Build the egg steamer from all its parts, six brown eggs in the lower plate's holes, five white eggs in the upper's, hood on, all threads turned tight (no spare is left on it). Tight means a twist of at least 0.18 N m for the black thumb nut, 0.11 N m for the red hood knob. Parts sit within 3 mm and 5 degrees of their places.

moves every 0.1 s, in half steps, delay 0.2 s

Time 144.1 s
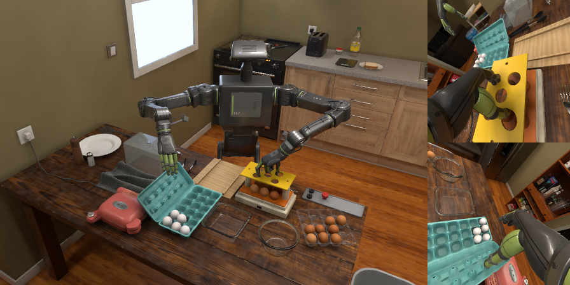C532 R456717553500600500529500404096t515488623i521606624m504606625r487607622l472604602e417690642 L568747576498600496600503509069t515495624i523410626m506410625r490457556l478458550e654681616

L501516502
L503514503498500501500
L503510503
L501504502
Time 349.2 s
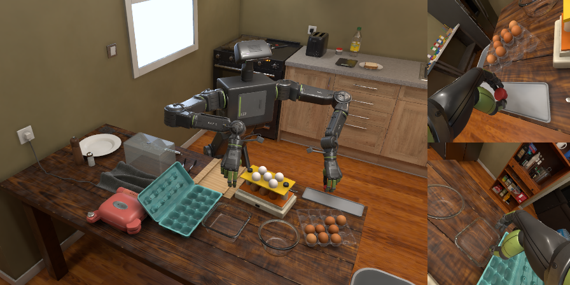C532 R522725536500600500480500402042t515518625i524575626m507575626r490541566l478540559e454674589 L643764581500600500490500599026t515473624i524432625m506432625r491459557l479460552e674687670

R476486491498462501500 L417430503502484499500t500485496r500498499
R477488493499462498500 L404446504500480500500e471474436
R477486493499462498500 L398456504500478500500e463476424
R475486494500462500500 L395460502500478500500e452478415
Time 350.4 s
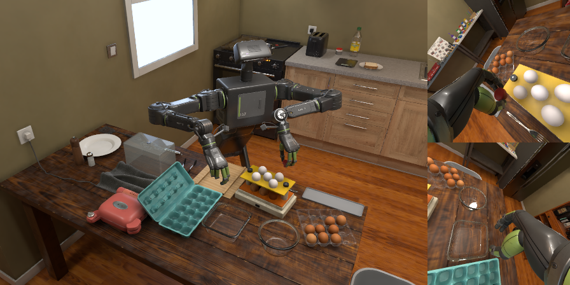C532 R507718531500600500558500418042t515518625i524575626m507575626r490541566l478540559e438678602 L583730582500600500449500586026t514473624i524433625m506432625r490457556l478459551e639671628

L402466504500480500500e386462465
R501498504500500500500 L408472504500480500500e390464477
L432490506500486500500e418488484
L465510504e456506490
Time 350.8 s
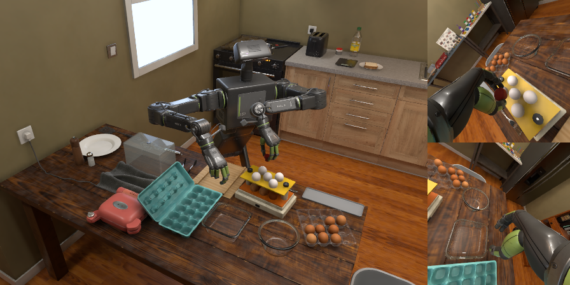C532 R507718531500600500561500421042t515518625i524575626m507575626r490541566l478540559e438678602 L559722582500600500434500575026t514473624i524433625m506432625r490457556l478459551e616664620

L492518503501498502500
L503510501
L503500501498500501500
hold
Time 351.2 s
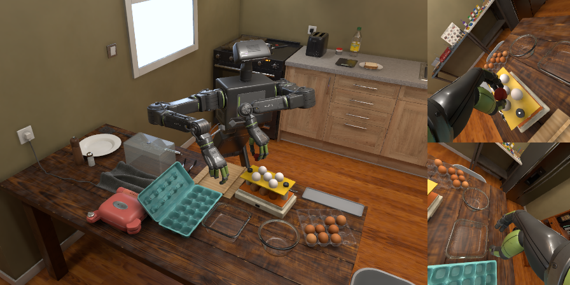C532 R507718531500600500561500421042t515518625i524575626m507575626r490541566l478540559e438678601 L554725583500600501432499573026t514473624i524433625m506432625r490457556l478459551e611666618

hold
L499498504
Lt502485496i498508498m500508497
hold
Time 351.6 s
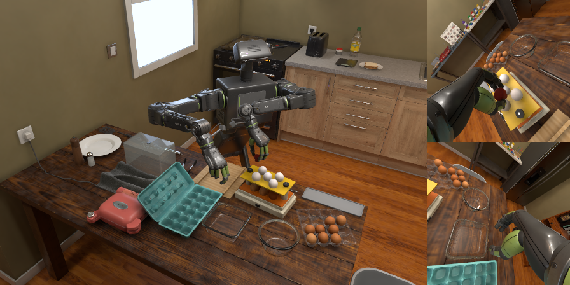C532 R506718531500600500561500421042t515518625i524575626m507575626r490541566l478540559e438678602 L553725582500600500432500573026t514473624i524433625m506432625r490457556l478459551e610666618

hold
hold
B499499499
B494495492
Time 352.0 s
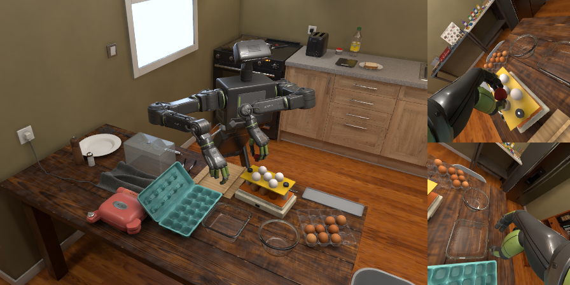C532 R507718531500600500561500421042t515518625i524575626m507575626r490541566l478540559e438678602 L554725582500600500432500573026t515473624i523432625m506432625r490457556l478459551e610666618

B485486478
R494496508 B474476462
B465468450
R488496508 B458463441
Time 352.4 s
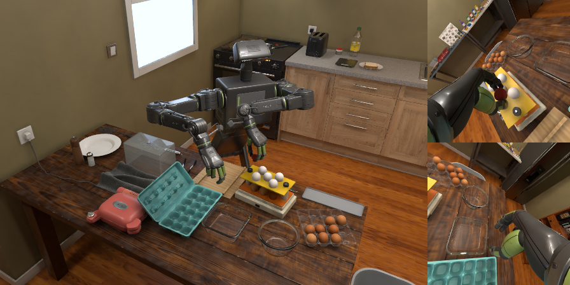C532 R497718534499600500558501419042t515518625i524575626m507575626r490541566l478540559e425678612 L546725584499600500435499576026t515473624i523432625m506432625r490457556l478459551e599665618

B455461438
L504498501 B456462440
B461467446
B468473455
